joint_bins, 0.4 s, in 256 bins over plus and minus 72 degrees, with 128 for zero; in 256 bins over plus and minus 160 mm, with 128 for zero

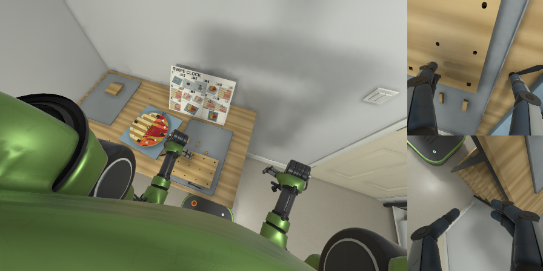R joints 11 -14 110 -14 -102 -69, 385 -253 926, 24 35 -91, 52 74 42, 56, tips 0 -37 145, 12 36 147, -12 36 147. L joints 5 -16 105 -30 -89 -89, 351 276 884, 2 -17 -99, -10 98 -17, 126, tips 0 75 145, 12 -75 147, -12 -74 147. Torso joints 790. Base. Camera 91 21 1776, 43 16 -89, 34 -94 0

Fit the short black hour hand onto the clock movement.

128 128 128 128 128 128 113 128 128 128 128 128 128 128 128 128 128 127 135 128 122 125 255 128 128 128 128 128 128 128 128 128 128 128 128 128
